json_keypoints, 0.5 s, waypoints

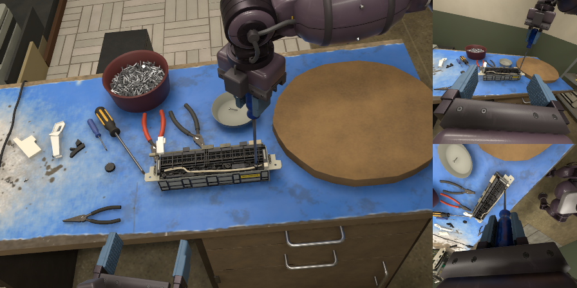R 655 -251 259, 1 0 -100, -100 -5 -1, 24. L 609 37 234, 55 -84 -1, -84 -55 0, 94. Camera 329 103 801, 47 -37 -80, -73 -67 -11
{"right": {"points": [653.9, -251.1, 378.6, 677.1, -249.7, 258.8, 632.8, -252.0, 258.4]}, "left": {"points": [542.9, 137.9, 235.2, 561.1, 6.3, 234.3, 656.2, 68.6, 234.4]}}

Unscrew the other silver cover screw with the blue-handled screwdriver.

{"right": {"points": [652.1, -249.9, 372.6, 657.7, -240.2, 252.7, 649.6, -258.4, 252.5]}, "left": {"points": [543.3, 138.0, 235.9, 561.6, 6.5, 235.0, 656.6, 68.8, 235.2]}}
